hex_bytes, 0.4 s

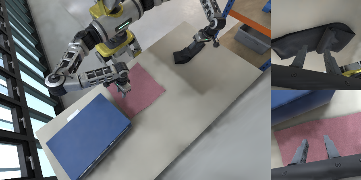R -170 814 365, -19 97 -15, -62 0 79, 39. L 295 817 676, -34 94 10, -90 -29 -34, 41. Base. Camera 883, -10 90 42, 99 11 0

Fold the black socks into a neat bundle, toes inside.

800800800800800800A486705A777A9F5A75425919800800800
